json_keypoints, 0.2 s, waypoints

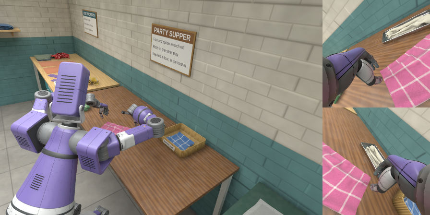R 627 -140 106, 7 0 -100, 99 7 7, 30, tips 15 24 124, 21 70 126, 4 69 125, -13 70 122. L 635 156 108, 8 0 -100, -99 13 -7, 30, tips 15 -24 124, 21 -70 126, 4 -70 125, -13 -70 122. Base. Camera -549 -661 937, 85 25 -46, 32 -95 7
{"right": {"points": [618.6, -139.7, 226.1, 602.0, -142.0, 104.6, 652.2, -138.2, 108.1], "thumb": [15.4, 24.1, 124.2], "index": [20.7, 69.7, 125.5], "middle": [3.9, 69.4, 125.1], "ring": [-12.7, 70.0, 121.8]}, "left": {"points": [625.5, 156.0, 227.3, 609.6, 159.2, 105.8, 659.4, 152.7, 109.6], "thumb": [15.1, -24.2, 124.2], "index": [21.1, -69.6, 125.6], "middle": [4.1, -69.6, 125.3], "ring": [-12.5, -69.5, 122.1]}, "base": [0.0, 0.0, 0.000]}

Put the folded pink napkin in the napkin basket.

{"right": {"points": [618.6, -139.8, 226.2, 602.1, -142.0, 104.7, 652.2, -138.3, 108.3], "thumb": [15.5, 23.5, 124.3], "index": [20.7, 70.3, 125.5], "middle": [3.9, 69.5, 125.0], "ring": [-12.8, 70.1, 121.8]}, "left": {"points": [625.6, 155.9, 227.1, 609.4, 159.1, 105.5, 659.9, 152.5, 109.4], "thumb": [15.2, -23.4, 124.2], "index": [20.9, -70.0, 125.1], "middle": [4.1, -69.8, 125.4], "ring": [-12.5, -69.6, 122.0]}, "base": [0.8, 19.1, -0.034]}
